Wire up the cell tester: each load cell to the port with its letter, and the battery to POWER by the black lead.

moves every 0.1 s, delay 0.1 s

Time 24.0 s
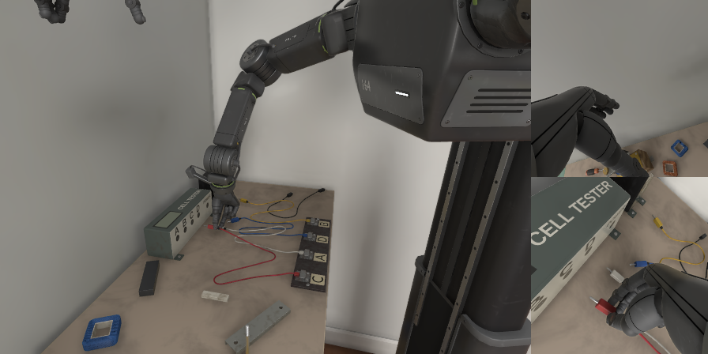C522 R467611433480589458520545587005t512528604i520547606m505545605r492534548l482534544e503507471 L447491358500600500600500508081t513510603i518411604m503410605r489410602l476412586e506435293

R490499505
hold
R499499500
hold
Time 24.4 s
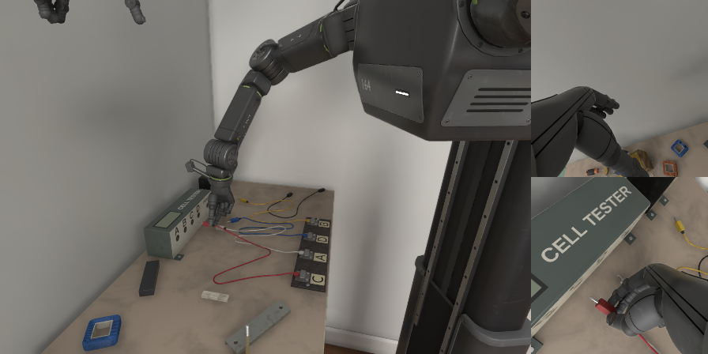C522 R464611435481584449514554583005t512529604i520547606m506545605r491535547l482535543e505507473 L446491358500600500600500508081t513510603i518411604m503410605r489410602l476412586e506435293

hold
R498499500499505499500
R493499501499510497500
R490499501499510497500
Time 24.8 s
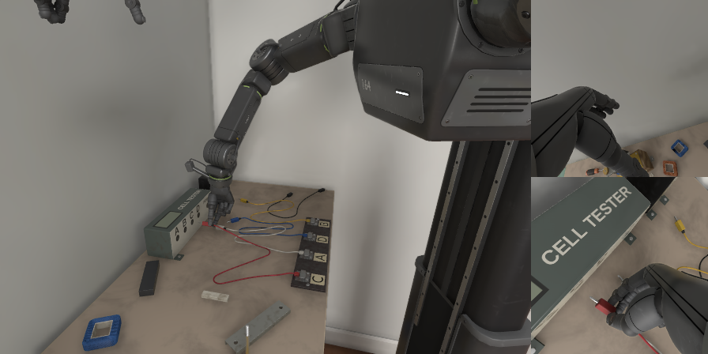C522 R463611435479584449518554582005t512529604i520547606m506545605r491535547l482535543e505507473 L447491358500600500600500508081t513510603i518411604m503410605r489410602l476412586e506435293

R490499501
R491499501
R493499501
R494499501
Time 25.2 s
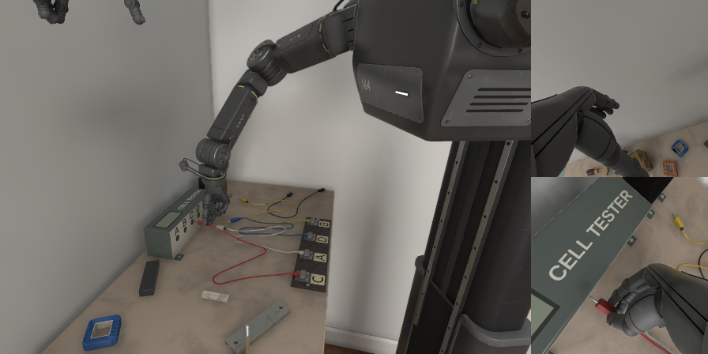C522 R460611436478584450523554581005t512529604i520547606m506545605r491535547l482535543e504507472 L446491358500600500600500508081t513510603i518411604m503410605r489410602l476412586e506435293

R494499500
hold
hold
hold
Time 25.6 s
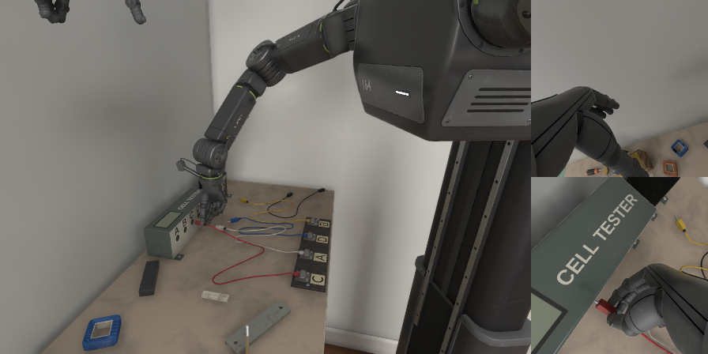C522 R458611436478584450523554581005t511529604i520547606m506545605r491535547l482535543e503508471 L447491358500600500600500508081t513510603i518411604m503410605r489410602l476412586e506435293

R498499500t503515495i498491497m499493496r500501500
R497498500t504523491i497487495m498488494l500500501
R495498500t505528487i496485493m498486492
R493498499
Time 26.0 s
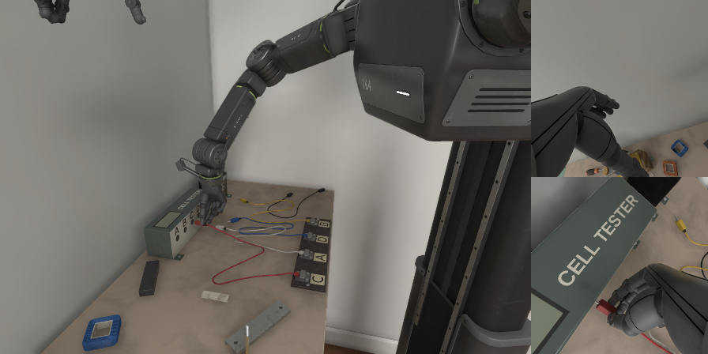C522 R458611436478584450523554581004t510529604i519547606m503544605r491536547l481535543e503508471 L447491358500600500600500508081t513510603i518411604m503410605r489410602l476412586e506435293

R492498499t506528487i498484493l500500499
R491498499
R490497500
R489497500
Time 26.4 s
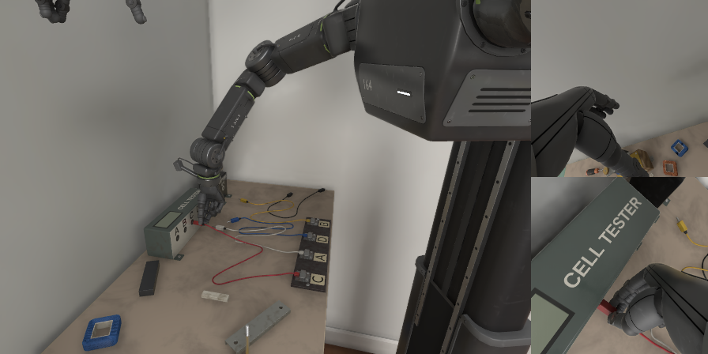C522 R457611436479584450524554581004t511529604i518547606m506544605r491536547l481535543e502508470 L447491358500600500600500508081t513510603i518411604m503410605r489410602l476412586e506435293

R487497500
R487498500
R486498499
R484498499
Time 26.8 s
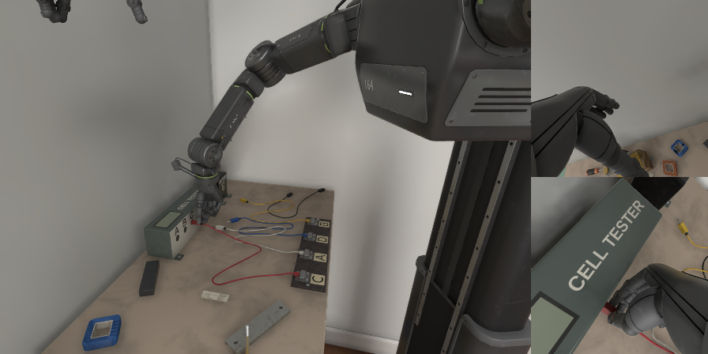C522 R456611436480584450524554581004t511530604i518547606m505544605r491536547l481535542e501508469 L448491358500600500600500508081t513510603i518411604m503410605r489410602l476412586e506435294

R482497500
R480497500
R498502500500500500500
R498502500
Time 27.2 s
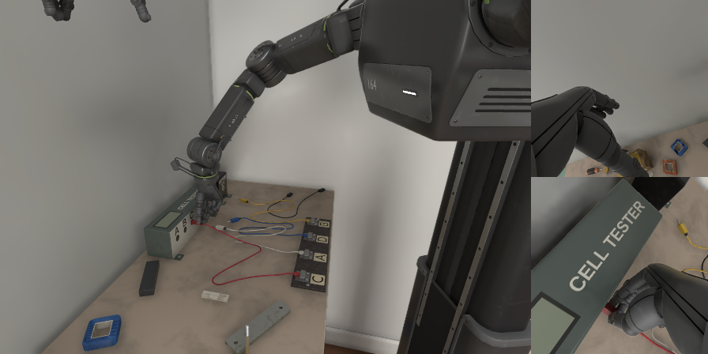C522 R456611436480584450524554581004t510530604i518547606m505545605r491536547l481535542e501509469 L449490358500600500600500508081t513510603i518411604m503410605r489410602l476412586e506435294

hold
hold
Rt506529486i498484493m498486493
R496500499
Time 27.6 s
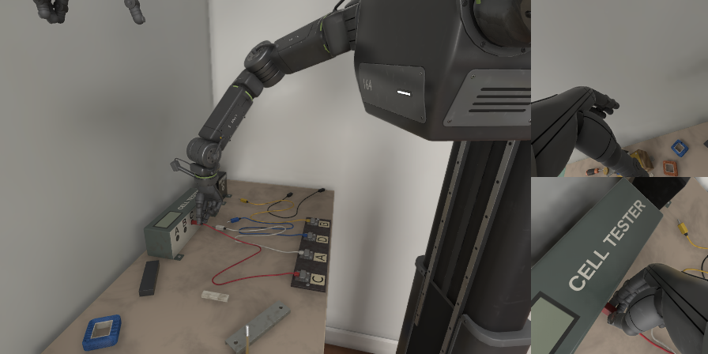C522 R456611436481584450524554581004t511529604i519546606m506544605r491536547l481535542e501508469 L447491358500600500600500508081t513510603i518411604m503410605r489410602l476412586e506435293

R498500499
R502499498
R505499498
hold
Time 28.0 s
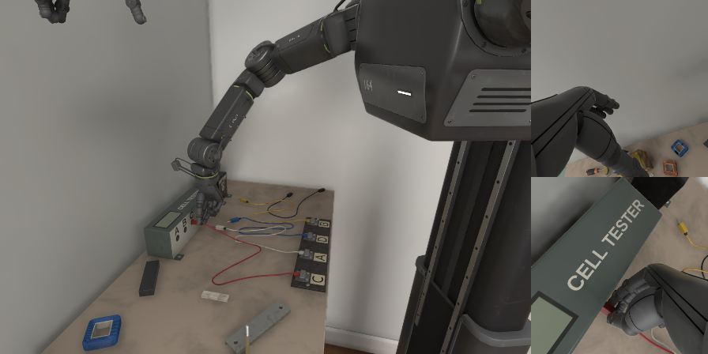C522 R456611436480584450524554581004t512529604i520546606m506544605r491536547l481535542e502508470 L446491358500600500600500508081t513510603i518411604m503410605r489410602l476412586e506435293

hold
hold
hold
hold
